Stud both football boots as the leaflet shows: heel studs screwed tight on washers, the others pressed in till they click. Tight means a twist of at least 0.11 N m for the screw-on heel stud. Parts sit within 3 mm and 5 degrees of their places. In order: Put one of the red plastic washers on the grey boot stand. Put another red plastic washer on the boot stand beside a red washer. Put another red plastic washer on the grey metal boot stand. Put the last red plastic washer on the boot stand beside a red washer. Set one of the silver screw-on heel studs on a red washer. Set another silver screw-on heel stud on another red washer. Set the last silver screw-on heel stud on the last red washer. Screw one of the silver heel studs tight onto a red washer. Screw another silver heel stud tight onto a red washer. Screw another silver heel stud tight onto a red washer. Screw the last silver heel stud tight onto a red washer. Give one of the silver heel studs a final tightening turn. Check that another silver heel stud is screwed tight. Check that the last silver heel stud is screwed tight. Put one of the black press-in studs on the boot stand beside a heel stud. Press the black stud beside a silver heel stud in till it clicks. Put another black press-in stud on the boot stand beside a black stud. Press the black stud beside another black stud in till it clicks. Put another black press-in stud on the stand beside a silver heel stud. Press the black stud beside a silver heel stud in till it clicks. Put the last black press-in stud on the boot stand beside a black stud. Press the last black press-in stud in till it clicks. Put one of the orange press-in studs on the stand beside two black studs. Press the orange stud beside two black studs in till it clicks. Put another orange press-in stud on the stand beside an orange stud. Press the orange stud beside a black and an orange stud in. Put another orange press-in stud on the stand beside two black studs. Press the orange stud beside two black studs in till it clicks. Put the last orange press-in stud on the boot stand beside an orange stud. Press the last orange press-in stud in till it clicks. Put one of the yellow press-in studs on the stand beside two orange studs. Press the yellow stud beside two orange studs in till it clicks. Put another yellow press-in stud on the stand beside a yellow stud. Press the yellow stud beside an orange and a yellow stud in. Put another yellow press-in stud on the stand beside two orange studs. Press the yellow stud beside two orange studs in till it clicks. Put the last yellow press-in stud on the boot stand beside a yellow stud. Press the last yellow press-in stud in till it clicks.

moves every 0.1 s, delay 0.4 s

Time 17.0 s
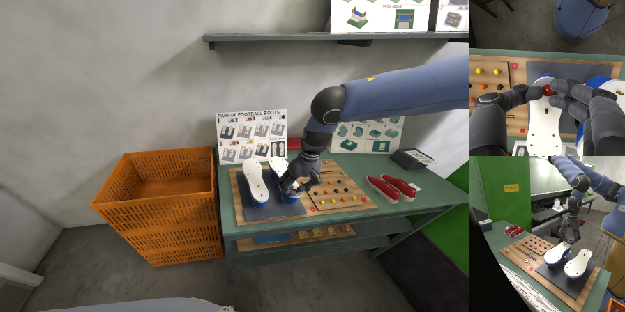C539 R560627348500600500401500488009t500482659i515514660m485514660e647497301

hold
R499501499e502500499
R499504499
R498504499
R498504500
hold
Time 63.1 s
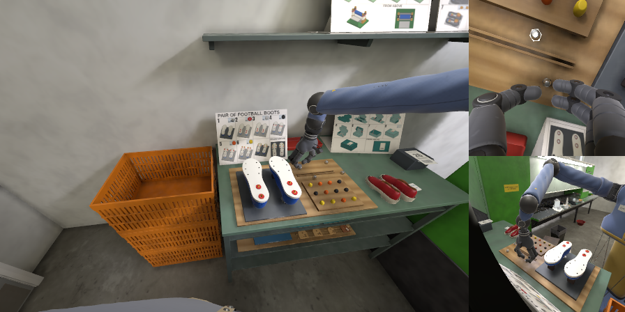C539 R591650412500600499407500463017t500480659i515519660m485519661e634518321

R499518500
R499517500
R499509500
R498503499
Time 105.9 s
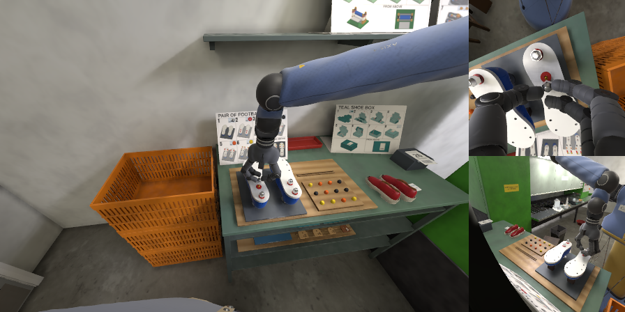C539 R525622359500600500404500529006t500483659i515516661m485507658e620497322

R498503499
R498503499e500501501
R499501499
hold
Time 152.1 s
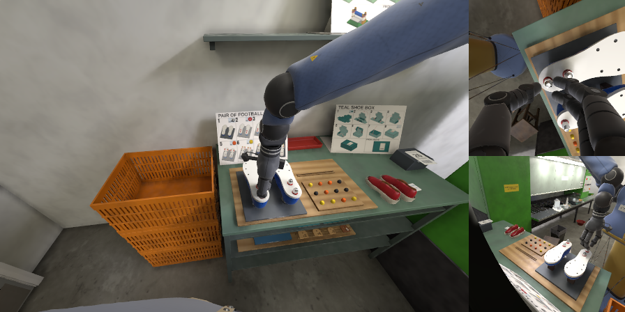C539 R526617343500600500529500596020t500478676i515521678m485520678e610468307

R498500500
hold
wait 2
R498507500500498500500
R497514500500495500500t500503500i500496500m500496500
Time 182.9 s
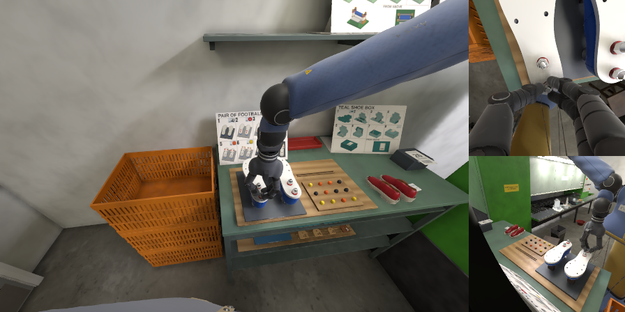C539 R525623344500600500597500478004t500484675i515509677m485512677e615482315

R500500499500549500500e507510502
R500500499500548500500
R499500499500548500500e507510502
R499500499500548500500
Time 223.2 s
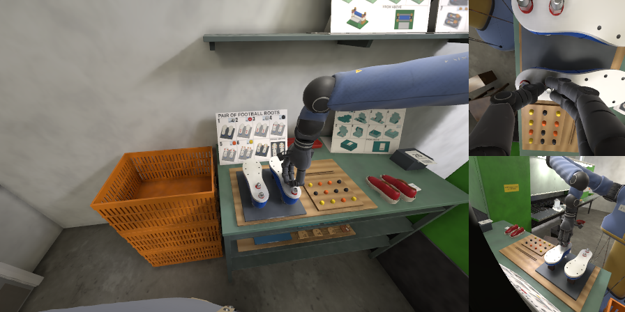C539 R558623359500600500486500599004t500485677i515506675m485517678e646504306

Rt500498500i500502500m500502500
Rt500497500i500504501m500503500
Rt500497500i500506501m500504500
Rt500495500i500513503m500505500
Ri500517504m500502500
Ri500520505m500500499
Ri500522506
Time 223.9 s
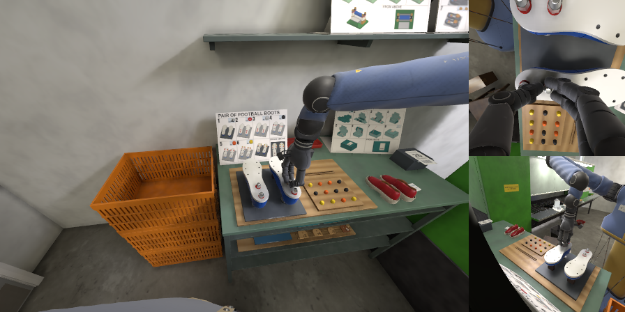C539 R557623359499600500486500599007t500482677i515505674m485518679e646504306

R499499500t500500499i500509502
Ri500499500
R498497499i500494499
R498496499500497500500
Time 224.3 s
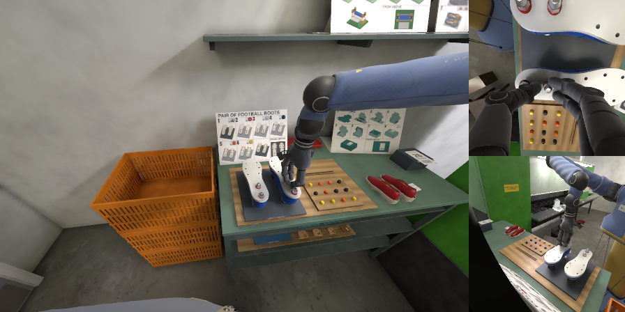C539 R558623360499600500487500599019t500478677i515517676m485522679e646504306

R499495500500494500500
R499494500500482500500i500499500e499493497
R499493500500465500500e498489496
R499491499500455500500e497488496
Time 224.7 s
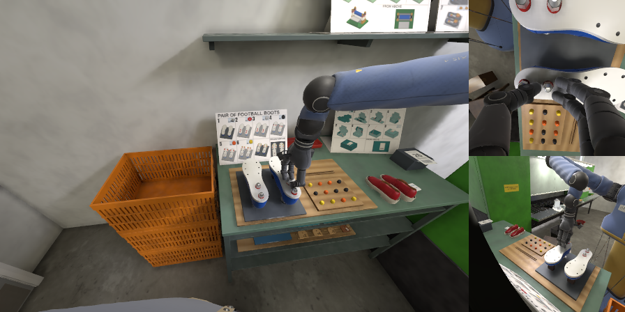C539 R558623360500600500486500599022t500478676i515524678m485521678e646504306

R500489499500452499500e498487495
R500488498501452500500e498487493
R500492494500451500500e500488492
R501495489500450500500e501490492
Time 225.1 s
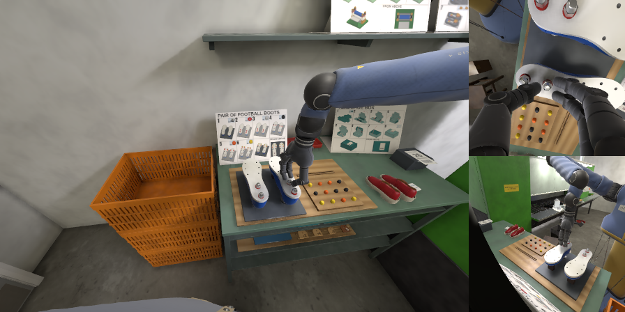C539 R558621360499600500459500591020t500478676i515521678m485521678e645500305

R501498485500450500500e503492491
R501498483500450500500e504492490
R502498483500449500500e504493490
R501499484500449500500e503493491
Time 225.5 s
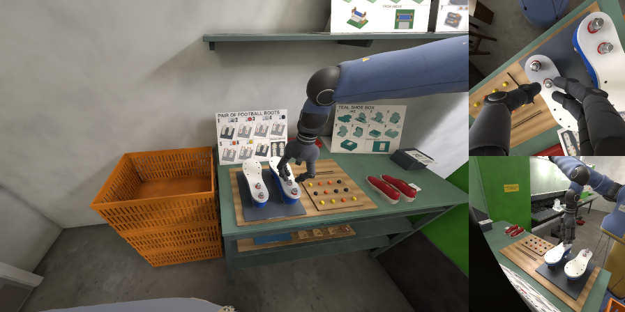C539 R558617359500600500409500541020t500478676i515521678m485521678e644494302

R500499489500451500500e501494494
R499499494500452499500e499494496
R498499497500452500500e497495498
R497499499500452500500
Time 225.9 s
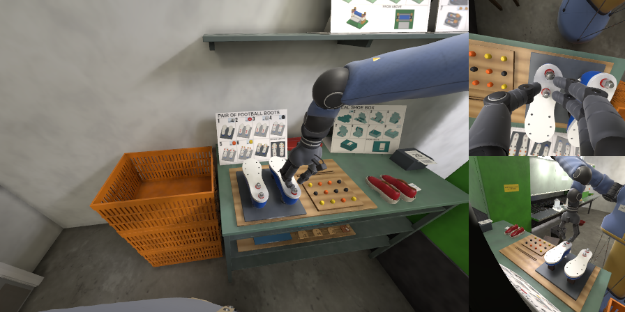C539 R560617352500600500405500468020t500478676i515521678m485521678e645490298

R498498500500452500500e497494499
R498499499500452500500
R497499499500452500500e496494498
R498499499500452500500
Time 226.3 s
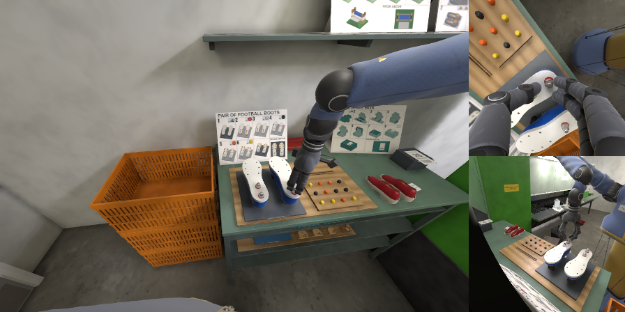C539 R560617349500600500450500413020t500478676i515521678m485521678e644486296

R498498499500452500500
R498498499500452500500e496493498
R498499499500452500500
R498499498501452500500e496492497
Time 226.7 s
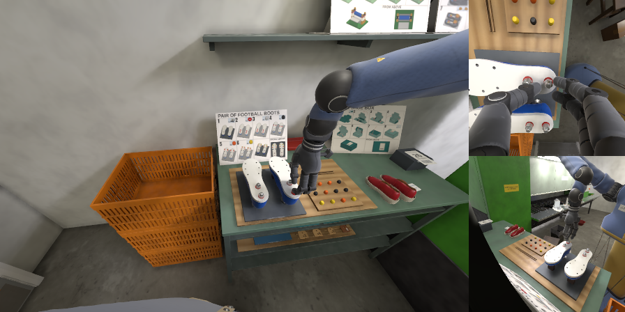C539 R559617349500600500520500402020t500478676i515521678m485521678e642483295

R498499498501452500500
R498498498500452500500
R498499498500452500500e496494498
R499499499500452500500
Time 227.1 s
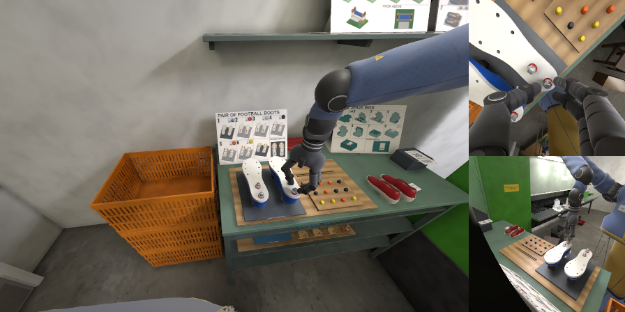C539 R559617349500600500579500439020t500478676i515521678m485521678e639480295

R499498499500452500500
R499499499500452500500e496494497
R499499498500451500500
R499499498500457500500
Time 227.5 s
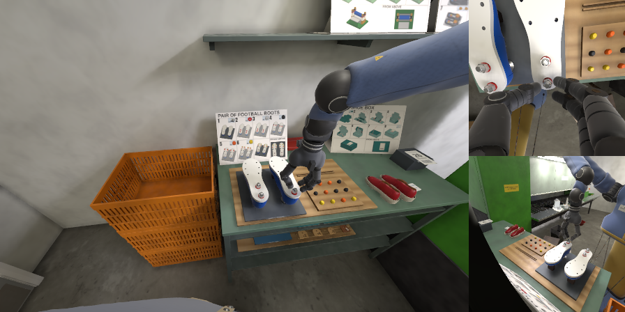C539 R559617348500600500600500506020t500478676i515521678m485521678e637476294

R499498499500475500500
R499499500500491500500
R499499500
hold
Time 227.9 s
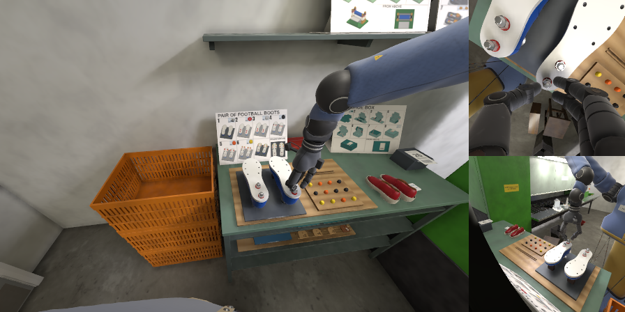C539 R559617348500600500571500571020t500478676i515521678m485521678e635473293

hold
R498507499500498500500e498503505
R497514499500497500500t500503500i500496500m500496500e498507510
R497513499500496499500t500501500i500498500m500499500
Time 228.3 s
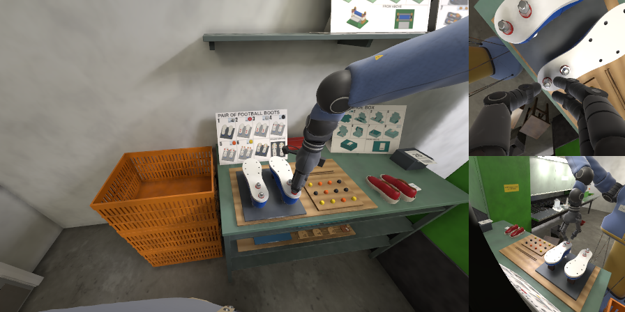C539 R559617348499600500553500585020t500478676i515521678m485521678e635472292

R498508499501497500500t500505499i500496499m500496499
R499504499t500504500i500495500m500496500
R500500498500501500500
R499499499500507500500t500498501m500497501
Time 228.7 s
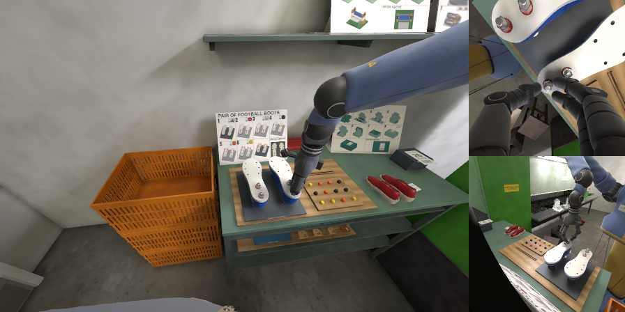C539 R559621348500600499550501587018t500479676i515519678m485519678e634473295

R498499500500516500500i500495500m500496500
R498499500500530500500i500495500m500501500
R498499500500542499500i500495500m500501500e505508502
R498499500500547499500t500504499i500499499m500497499
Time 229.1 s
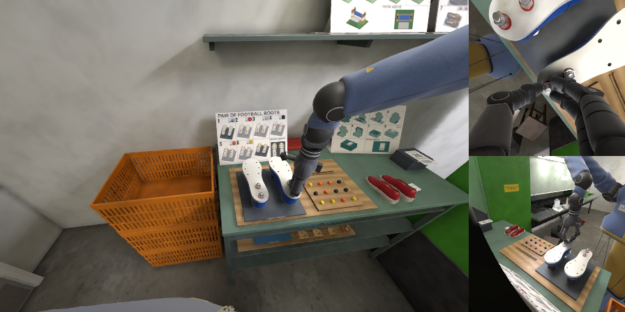C539 R559623348500600500550500587011t500482676i515515678m485516678e634475296

R498499500500548500500t500509497i500496498m500492498e506509503
R499499500500548500500t500513495i500493496m500488496
R499499500500547500500i500492496e507510502
R499499500500547500500t500512495
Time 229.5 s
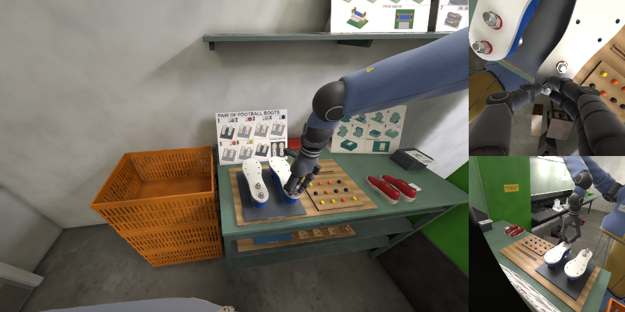C539 R559623348500600500585500553011t500480677i515510678m485516678e635477296

R499499500500548500500t500511496m500490496e507509501
R499499500500548500500i500494498
R499498500500548500500
R499498499500548499500e506509501
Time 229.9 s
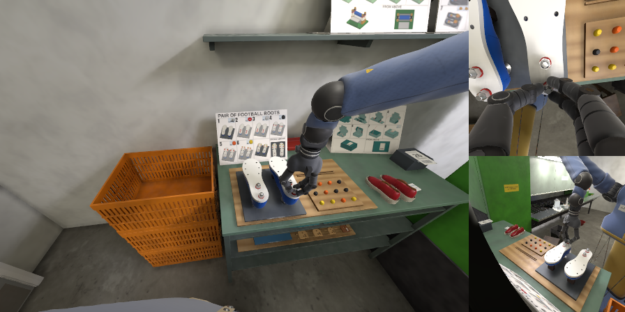C539 R559623348500600500599500485005t500484676i515509677m485513678e638480297

R499499499500548499500
R499499499500548500500e505508501
R499499499500547500500
R499498499500547500500
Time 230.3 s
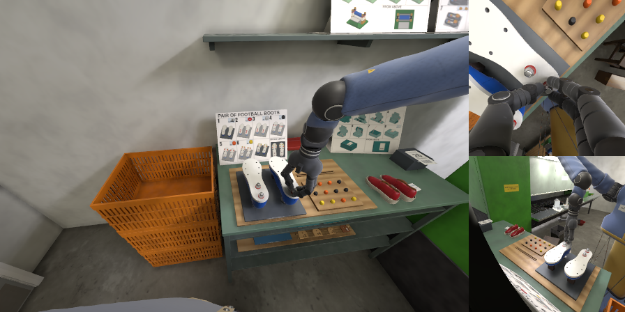C539 R559623349500600500565500424005t500484676i515509677m485513678e641484298

R499498500500548500500e507510500
R499499499500548500500
R498499499500548500500e506509501
R498498499500548500500
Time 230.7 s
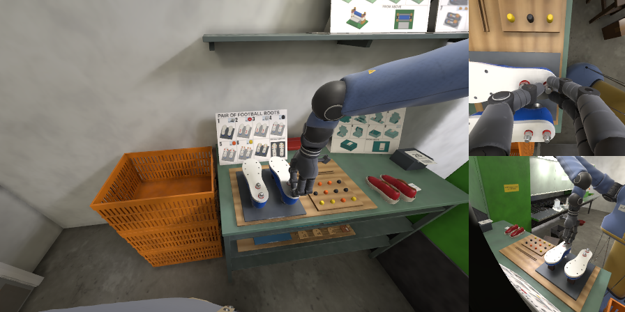C539 R559623349500600500500500400005t500484676i515509677m485513678e642487298

R498498499500548500500
R498499500500548500500e505509500
R498499500500548500500
R498498500500547500500
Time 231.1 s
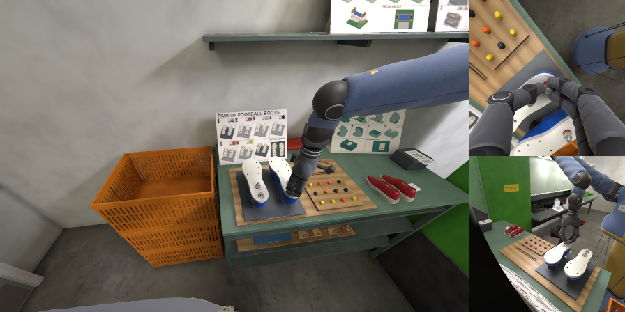C539 R560623349500600500434500425004t500484676i515509677m485513678e645491299

R499498500500548500500e506508500
R499499500500548500500
R498498500500548500500e504507500
R498498500500548500500
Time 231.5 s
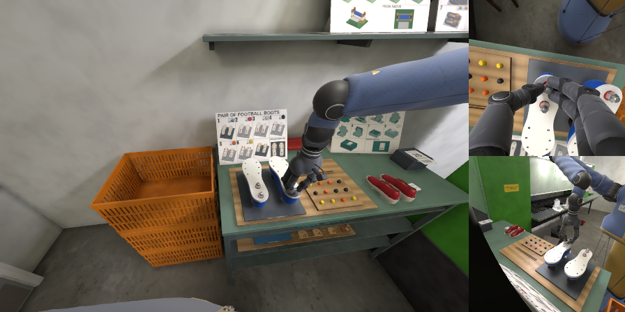C539 R560623348500600500401500486004t500484676i515509677m485513678e646494299

R498498500500548499500
R499498500500548499500e504508501
R499499500501543500500
R499498500501526500500
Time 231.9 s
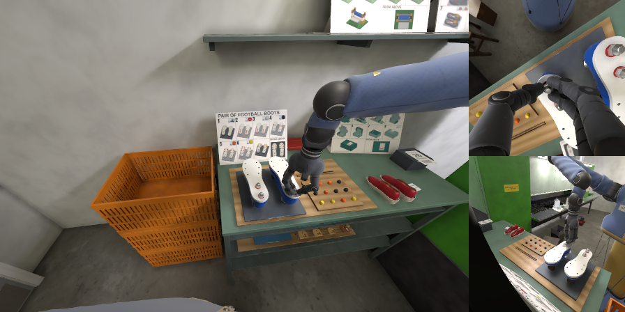C539 R560623348500600500416500554004t500484676i515509677m485513678e648497300

hold
hold
R500498500500500500500
Rt500508497i500495498m500493497
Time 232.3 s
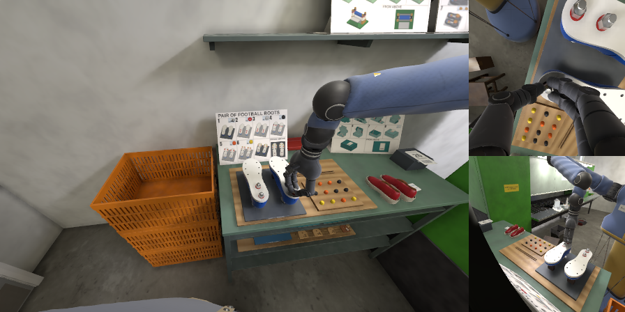C539 R559623348500600500465500594004t500484676i515509677m485513678e650500300

R500497500t500502499i500499499m500498499
R500496501500494499500t500499500i500501500m500501500e500495498
R500493501500477499500t500498500i500502500m500502500e498491497
R500490501500461500500t500497500i500503500m500503500e499490495
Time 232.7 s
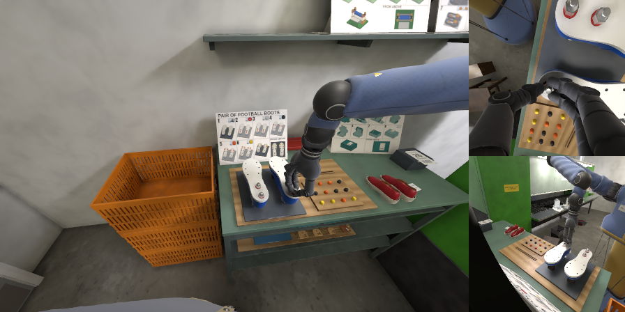C539 R559623348499600500469500595004t500484676i515509677m485513678e650501300

R500492500500453500500t500495500i500505500m500506500e500491495
R500496500500452500500t500497500i500508500e498493497
R499499500500452500500t500498500i500507500m500504500e498495498
R498499500500453500500
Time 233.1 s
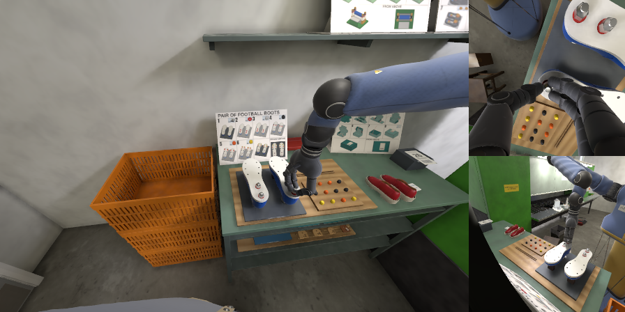C539 R560621348500600500449500586008t500482676i515511677m485514678e649499300

R498499500500452500500i500503501e499495498
R499499500500452500500
R499498501501453500500e497494498
R498498501501453500500
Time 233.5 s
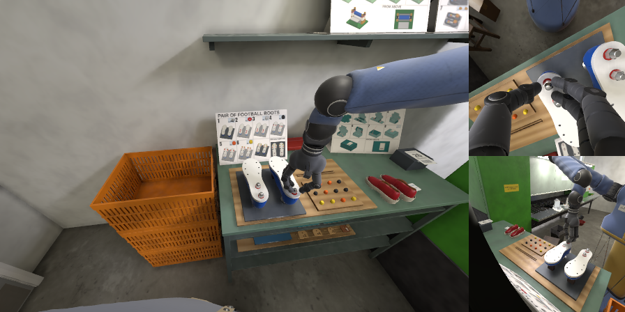C539 R560620348500600500405500532018t500479676i515518677m485520678e648495298

R498499500500451500500
R498499500500450499500e496494500
R498499500500451500500
R497498500500451500500e496492498
